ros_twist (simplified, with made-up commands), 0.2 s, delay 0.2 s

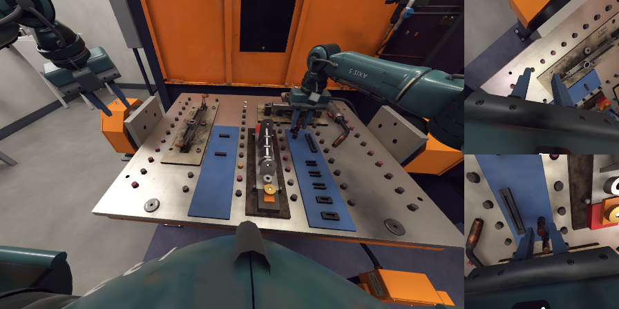R 596 -190 67, -1 0 -100, 1 100 0, 28. L 457 341 186, 27 0 -96, 63 -76 18, 38. Base. Head 5 45. Camera 110 7 384, 70 6 -71, 9 -100 0

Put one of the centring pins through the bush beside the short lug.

right_twist: {linear: {x: 0.000, y: 0.000, z: 0.000}, angular: {x: 0.00, y: 0.00, z: 0.02}}
right_gripper: {position: 0.028}
left_twist: {linear: {x: 0.000, y: 0.000, z: 0.000}, angular: {x: 0.00, y: 0.00, z: 0.00}}
left_gripper: {position: 0.038}
cmd_vel: {linear: {x: 0.000, y: 0.000}, angular: {z: 0.00}}
head: {pan: 0.00, tilt: 0.00}
